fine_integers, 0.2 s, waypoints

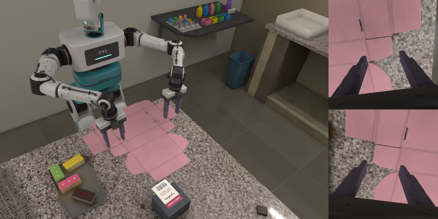R 572 -183 89, 3 6 -100, 1 100 6, 70. L 576 161 90, 3 -7 -100, 2 100 -7, 70. Base. Camera 1323 -550 1044, -56 49 -67, 62 78 6
57179,-18325,8874,96,31057,1005,6996,57638,16110,9035,369,31066,-1076,6995,0,0,0

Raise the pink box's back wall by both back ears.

58134,-18373,4775,236,31353,1082,6996,58680,15978,4871,296,31361,-1106,6995,-6,1,3
